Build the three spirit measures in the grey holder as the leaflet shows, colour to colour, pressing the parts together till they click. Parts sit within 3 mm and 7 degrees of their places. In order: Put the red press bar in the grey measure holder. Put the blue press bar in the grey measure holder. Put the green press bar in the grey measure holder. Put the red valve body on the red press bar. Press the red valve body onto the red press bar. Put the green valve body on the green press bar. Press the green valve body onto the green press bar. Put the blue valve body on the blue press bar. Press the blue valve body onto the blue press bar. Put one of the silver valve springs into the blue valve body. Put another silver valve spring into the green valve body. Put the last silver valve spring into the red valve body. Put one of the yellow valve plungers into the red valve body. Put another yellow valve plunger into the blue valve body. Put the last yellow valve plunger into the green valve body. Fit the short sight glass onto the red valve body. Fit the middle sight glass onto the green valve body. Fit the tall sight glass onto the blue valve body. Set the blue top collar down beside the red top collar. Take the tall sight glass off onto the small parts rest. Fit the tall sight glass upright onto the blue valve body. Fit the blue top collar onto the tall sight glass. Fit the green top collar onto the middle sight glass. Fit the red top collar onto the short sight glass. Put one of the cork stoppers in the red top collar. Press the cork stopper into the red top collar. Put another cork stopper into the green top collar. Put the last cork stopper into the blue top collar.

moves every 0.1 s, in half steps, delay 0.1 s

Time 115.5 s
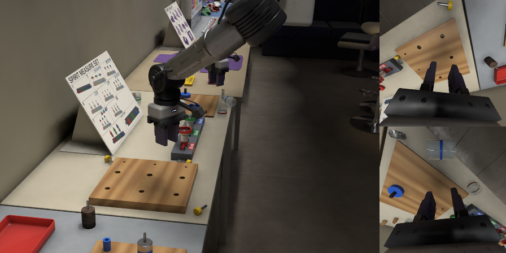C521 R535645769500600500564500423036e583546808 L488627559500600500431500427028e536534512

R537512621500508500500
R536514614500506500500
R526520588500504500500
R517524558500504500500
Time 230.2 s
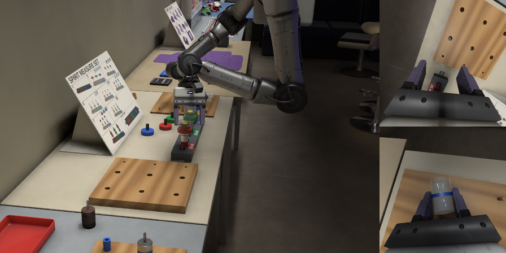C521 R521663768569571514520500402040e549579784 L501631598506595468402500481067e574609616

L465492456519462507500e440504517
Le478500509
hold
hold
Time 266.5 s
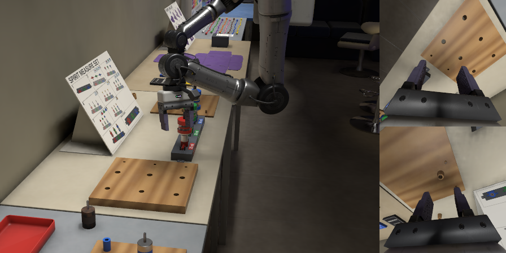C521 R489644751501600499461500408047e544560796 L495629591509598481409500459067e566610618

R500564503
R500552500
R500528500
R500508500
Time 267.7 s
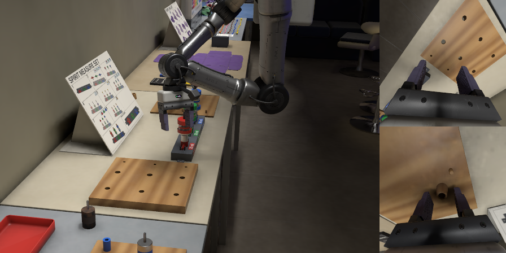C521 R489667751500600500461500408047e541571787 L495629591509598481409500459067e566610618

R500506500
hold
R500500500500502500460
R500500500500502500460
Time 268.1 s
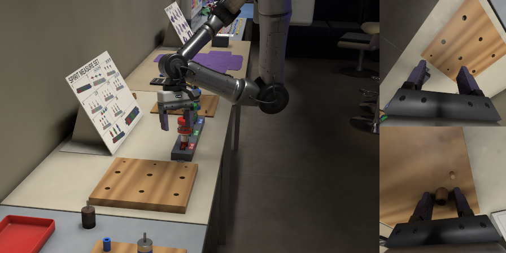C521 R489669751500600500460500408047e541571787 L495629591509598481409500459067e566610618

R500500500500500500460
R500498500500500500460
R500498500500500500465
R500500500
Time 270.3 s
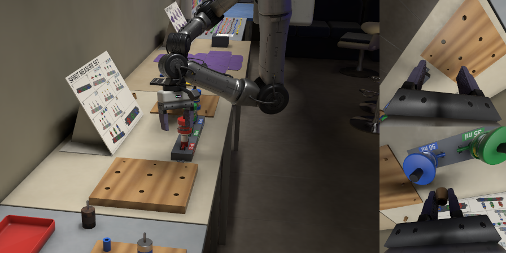C521 R493631691500600500482500402024e520574768 L495629591509598481409500459067e566610618

R508464384500486500500
R508464384500486500500
R510466382500488500500e453506395
R510466382500488500500e456500392
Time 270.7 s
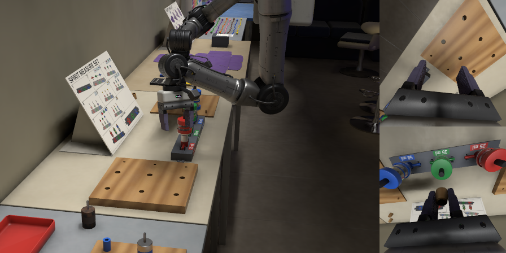C521 R495624665500600500492500400024e509577746 L495629591509598481409500459067e566610618

R508472384500486500500e466498391
R508484389500488500500e477500393
R506512415499490501500e492506418
R504540446e506514448
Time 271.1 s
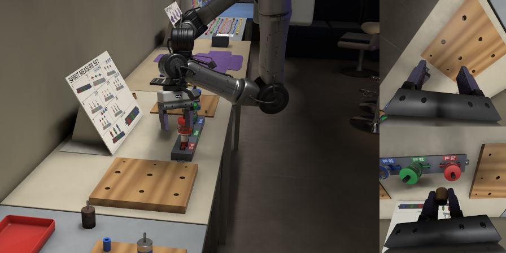C521 R497621642500600500502500400024e504577724 L495629590509598481409500459067e566610618

R502552474499496499500
R501548490
R500530497
hold
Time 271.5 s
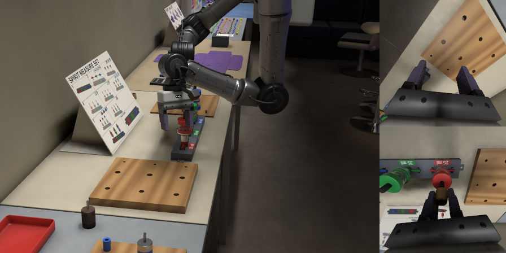C521 R497631638500600500503500400024e506581720 L495629591509598481409500459067e566610618

hold
hold
hold
R500510503501500501500
R500518503503500503500
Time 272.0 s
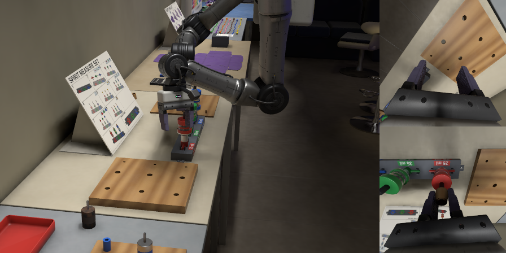C521 R497631639500600500503500400024e506581720 L495629591509598481409500459067e566610618

R500524500
R500526500
R500526500
R501524501
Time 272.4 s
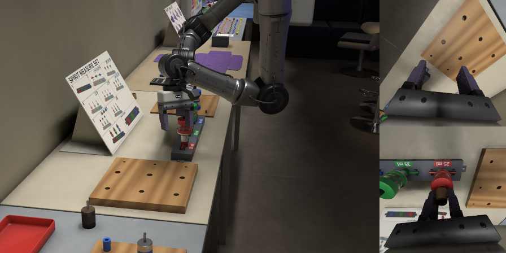C521 R497637639499600501503501400024e508583719 L495629591509598481409500459067e566610618

R500520500
R500518500
R500520503
R500522503
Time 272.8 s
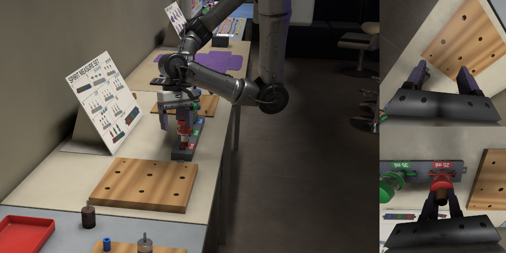C521 R497639639499600501504501400024e509583719 L494629591508598481409500459067e566610618

hold
R502518504
R503518503
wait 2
R502510504
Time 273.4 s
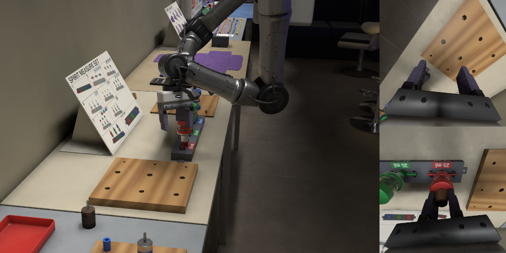C521 R497639639500600501504501400024e509583718 L494629591509598481409500459067e566610619

R502502504500502500510
R501500501500502500509
hold
hold
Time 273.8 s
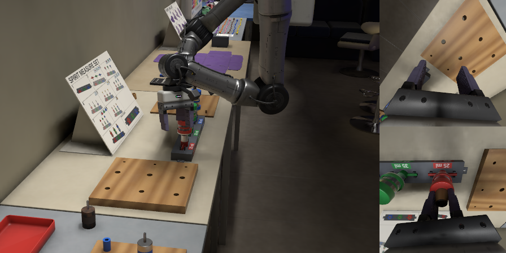C521 R497639639500600501503501400024e509584719 L495629591509598481409500459067e566610618

hold
hold
hold
hold
R503474500500504500500e490490505
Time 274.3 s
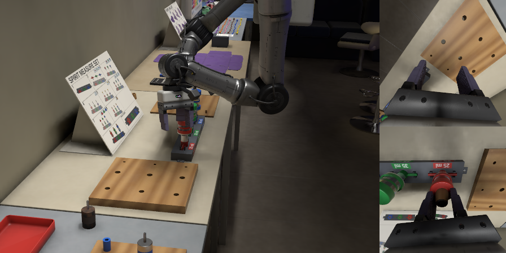C521 R497639639499600501503501400033e509584719 L495629591509598481409500459067e566610618

R507450501500510500500e487486507
R508460500500522500500e499498507
R513486501499528499500e510510504
R511498500499520499500
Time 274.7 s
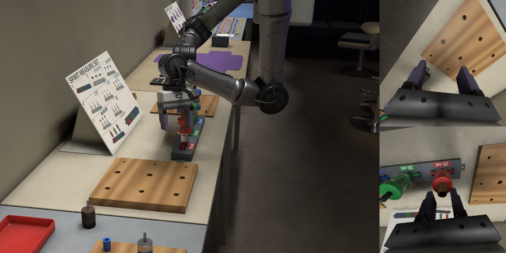C521 R499632639500600500488500401033e509583720 L495629591509598481409500459067e566610618

hold
hold
R501500499500498500480
hold
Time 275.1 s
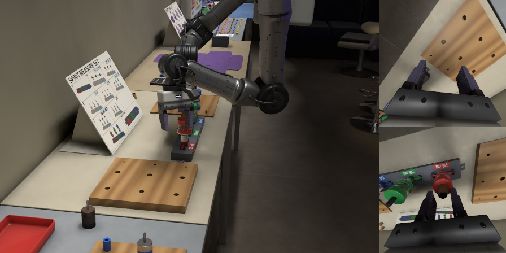C521 R500632639500600500486500401033e509583720 L495629591509598481409500459067e566610618

R500500500500500500500
hold
hold
hold
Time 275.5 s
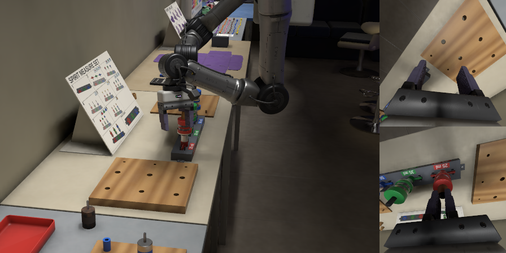C521 R500632639500600500485500401013e509583720 L495629591509598481409500459067e566610618

R500502500
R500508500
R500514500
R500518500
R501524501
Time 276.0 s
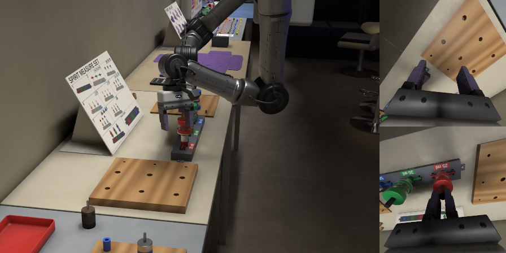C521 R500633639500600500486500401013e509584720 L494629591509598481409500459067e566610618

hold
R504520504
R504508504
R503496503
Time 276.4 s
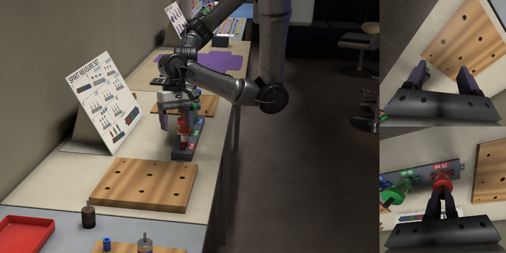C521 R500633639500600500486500401013e509584720 L494630591509598481409500459067e566610618

R501494501
hold
hold
hold
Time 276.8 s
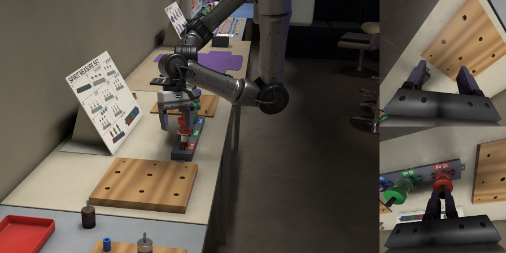C521 R500632639500600500485500401013e509584720 L495629591509598481409500459067e566610618

R499476516500500500534
R498454537
R495458575
R493474609500502500500e503482607
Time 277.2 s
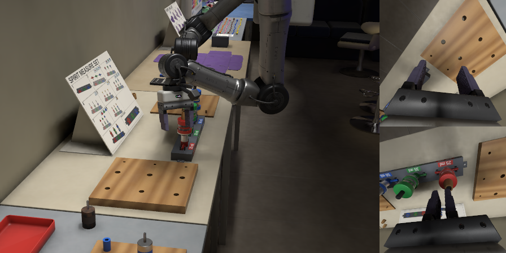C521 R499625647500600500486500401019e508582729 L495629590509598481409500459067e566610618

R495488627e513478623
R494492629500502500500e523474624
R494494629
R494496629501502499500
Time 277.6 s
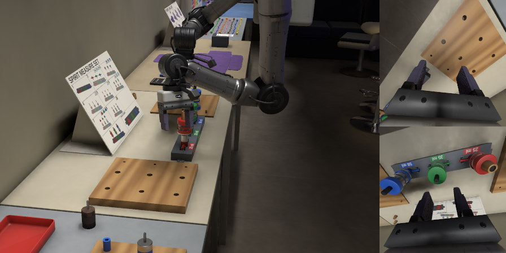C521 R498623675499600499484499401047e513576756 L495629591509598481409500459067e566610618

R495496627
R495494627500502500500
R494494629500502500500e558448602
R494496629e561442593
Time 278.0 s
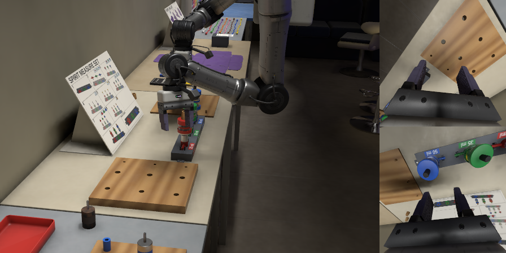C521 R497621703500600499483499401047e525567780 L495629591509598481409500459067e566610618

R492494628501502499500e566444585
R494494626e570446574
R495494627500502500500e571442567
R495494627e571442559
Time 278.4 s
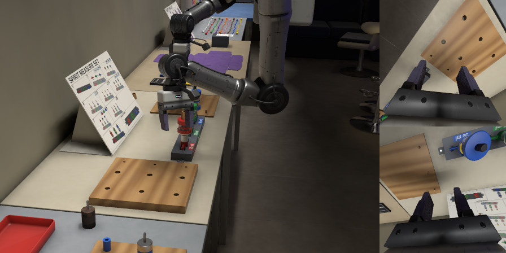C521 R495620731500600500482500402047e540555797 L495629591509598481409500459067e566610618

R494494629500502500500e568446548
R492496625e562450539
R493508615501502501500
R496520598
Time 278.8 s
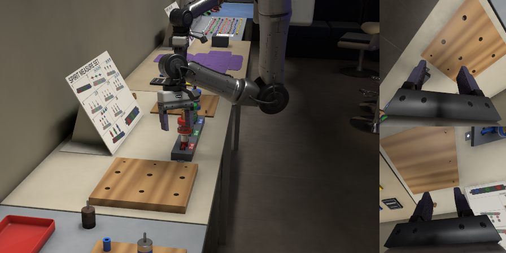C521 R494620758500600500481500402047e553544805 L495629591509598481409500459067e566610618

R499536565500502500500
R499542533
R500530508
hold
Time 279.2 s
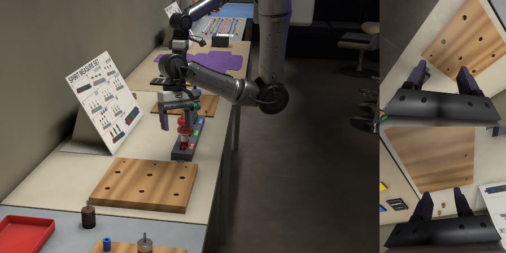C521 R493627767500600499480499402047e556545806 L495629591509598481409500459067e566610618

hold
hold
R500500500 B500499501
B500493509
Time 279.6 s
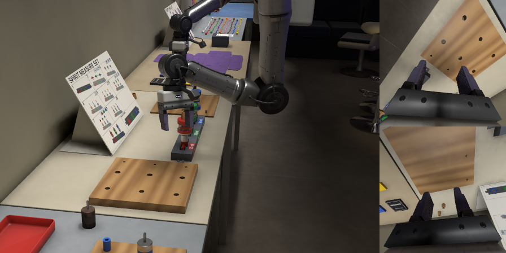C521 R493627767500600499480499402047e556545806 L495629591509598481409500459067e566610619

B500482524
B500470542
R500498506 B499460555
B497454563
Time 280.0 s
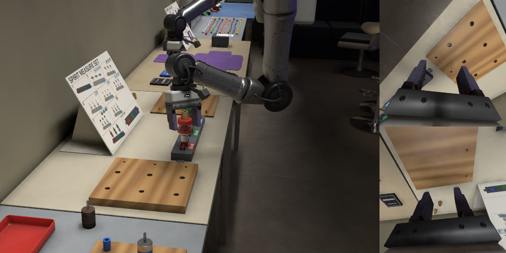C521 R483627769500600499491499400047e541545814 L504629593511598482414500449067e572610629

B495451567
B493453565
B491459558
B491468546
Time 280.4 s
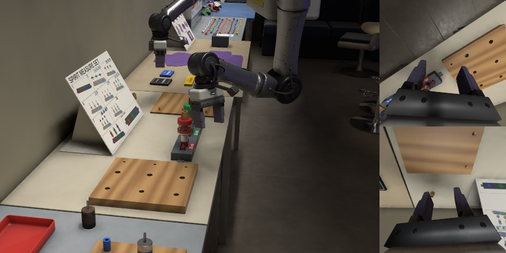C521 R469627769500600500510500401047e517545824 L524629601514598485425500433067e583610649

B494479530
B497491513
hold
hold
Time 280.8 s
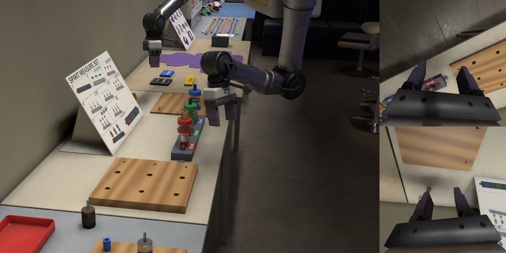C521 R466627768500600500516500401047e510545826 L530629604515598485429500429067e586610655

hold
hold
hold
hold
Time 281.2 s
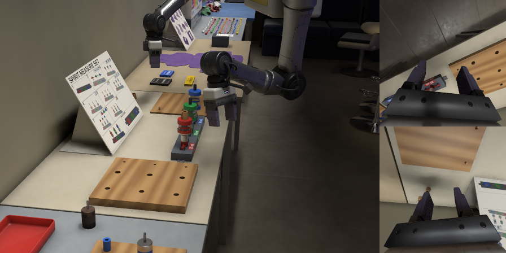C521 R466627768500600499516499401047e511545826 L530629603515598485429500429067e586610655

hold
R488492510
R471492522
R453524535
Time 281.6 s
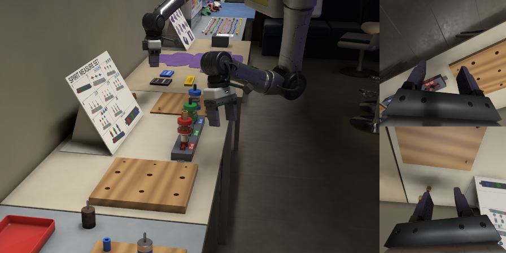C521 R463626770500600500516500401047e510544826 L530629603515598485429500429067e586610655

R442564544
R438586548
R438588548
R440586545501500501500
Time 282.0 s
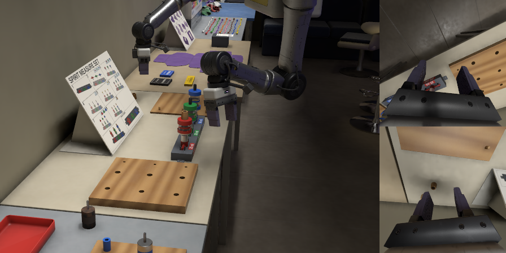C521 R450642780501600499516499401047e506552820 L530629603515598485429500429067e586610655

R446580540
R461568529
R476550519
R490528510
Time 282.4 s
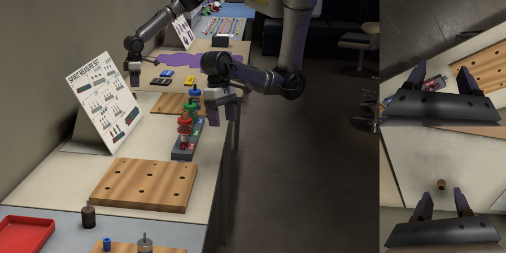C521 R441657787500600500516500401047e502561810 L530629603515598485429500429067e586610655

R497510503
hold
hold
R501528499
R503554497e492528468
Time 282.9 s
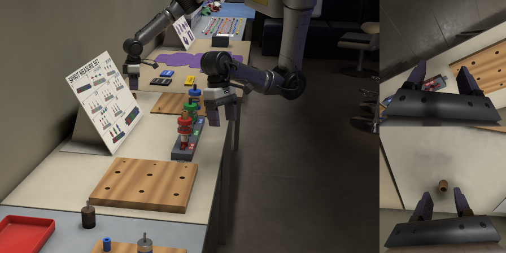C521 R440659788500600500516500401047e501563808 L530629603515598485429500429067e586610655

R504554496
R501538499
R499520501
hold
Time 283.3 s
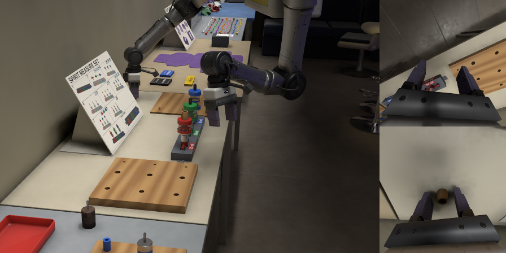C521 R441669787500600500516500401047e500569802 L530629603515598485429500429067e586610655

hold
R500500500500500500460
R500500500500500500460
R500500500500500500460
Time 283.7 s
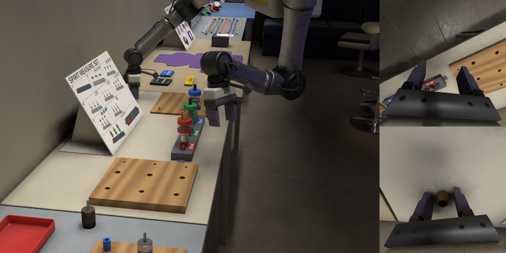C521 R441669787500600500516500401047e500569802 L530629603515598485429500429067e586610655

hold
R500500500500500500462
hold
hold
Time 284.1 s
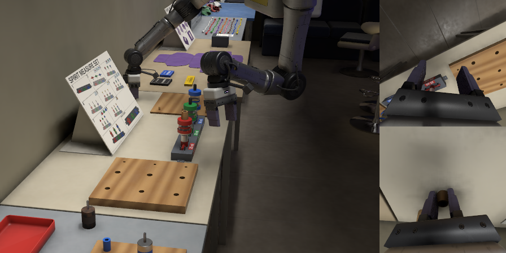C521 R441669787500600500516500401023e500569802 L530629603515598485429500429067e586610655

hold
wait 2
R505476491
R512452476
R527444448
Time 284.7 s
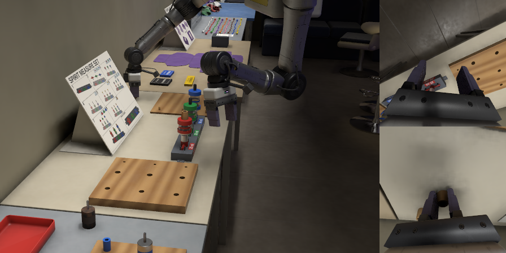C521 R442664785500600500516500401023e501565806 L530629603515598485429500429067e586610655

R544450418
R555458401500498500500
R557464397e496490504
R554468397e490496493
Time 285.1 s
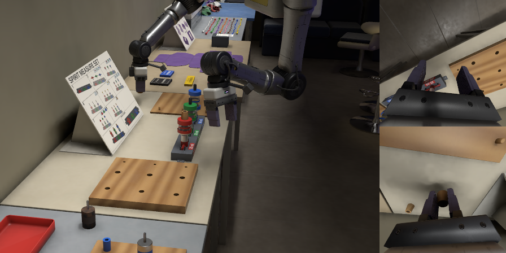C521 R453654765499600500517501401023e502561811 L530629603515598485429500429067e586610655

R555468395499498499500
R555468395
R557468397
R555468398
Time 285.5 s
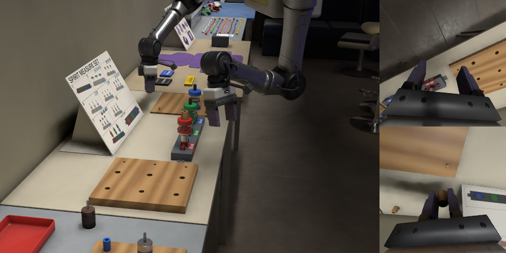C521 R465647743499600500517500402023e500563807 L530629603515598485429500429067e586610655

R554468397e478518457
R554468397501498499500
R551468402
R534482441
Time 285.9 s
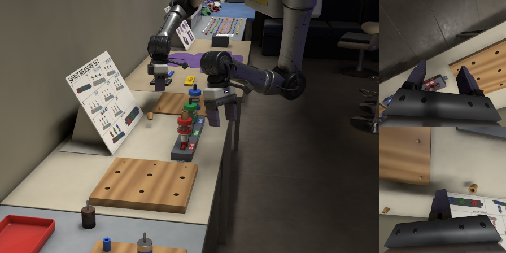C521 R477640721500600501518501402000e495568796 L530629603515598485429500429067e586610655

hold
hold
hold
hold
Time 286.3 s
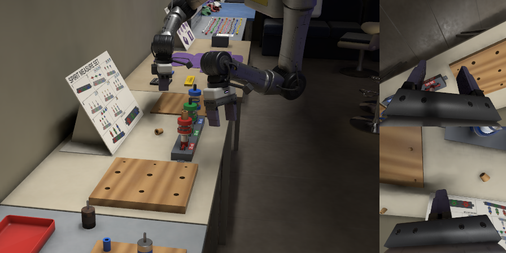C521 R478639719500600501518501402000e494569795 L530629603515598485429500429067e586610655

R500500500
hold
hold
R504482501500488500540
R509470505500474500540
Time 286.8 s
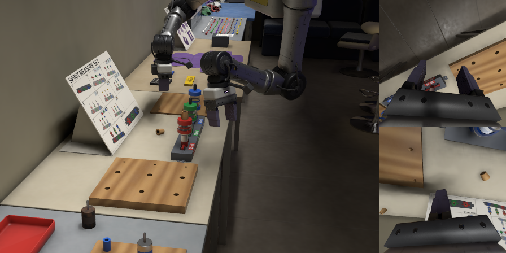C521 R478639719500600501519501402000e494568795 L530629603515598485429500429067e586610655

R513490510500456500540
R520522511501440499540
R526540513501432499540
R526544513500430497536
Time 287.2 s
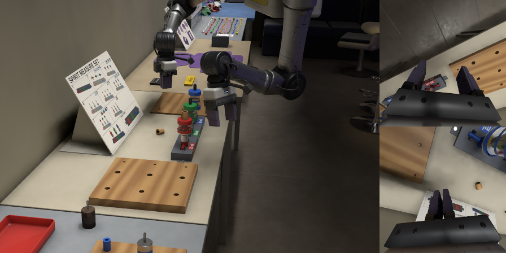C521 R482639721500600501554501416015e494566797 L530629603515598485429500429067e586610655

R524544515500430497500e496496496
R523546514501428499500
R522546512500430500500
R524546512500434500500
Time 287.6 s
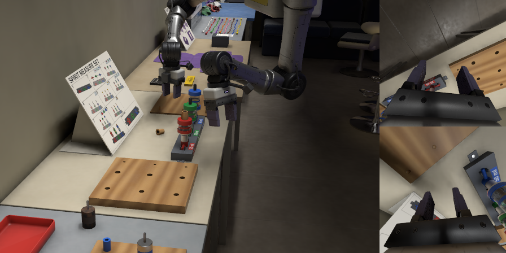C521 R487649724501600502589500455046e493566795 L530629603515598485429500429067e586610655

R519546512501448499500
R512540508501464499500
R504524501500482500500
hold
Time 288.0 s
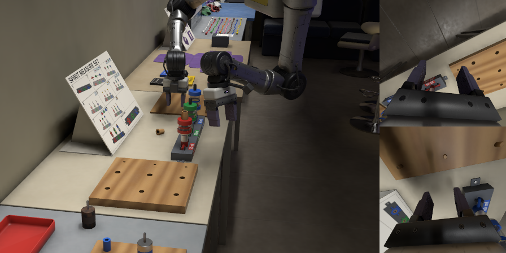C521 R491658726501600502599499489046e494569793 L530629603515598485429500429067e586610655

hold
hold
R500476503511502500500
R500460506524504498500
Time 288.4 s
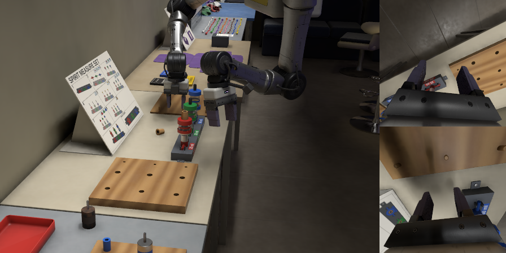C521 R491657726501600506599500489046e493568793 L530629603515598485429500429067e586610655

R499484507531504496500e475498460
R502520507532504495500
R503524503521504498500
hold
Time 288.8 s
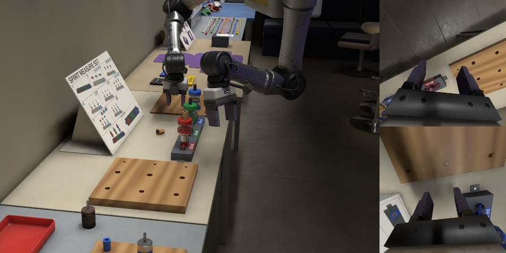C521 R491657727503597525599500486046e489569785 L530629603515598485429500429067e586610655

hold
hold
R490478499503496503487
R475460501507488507500
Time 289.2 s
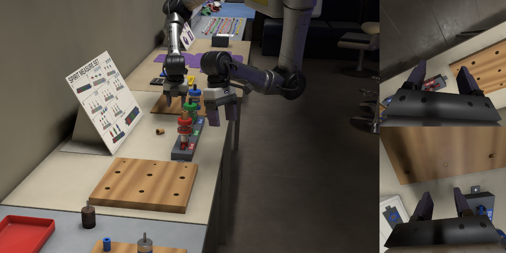C521 R490656727502596527599501487046e489569785 L530629603515598485429500429067e586610655

R445464503516476518500
R422478504523466528500
R412490500525462532500
R414500498522464532500e476486455
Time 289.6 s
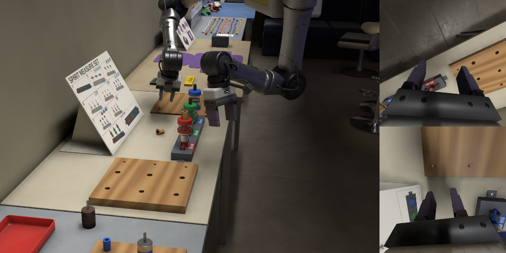C521 R475650728478590538598519511033e484564779 L530629603515598485429500429067e586610655

R432510499516472526500
R455516498509480520500
R480514501
hold
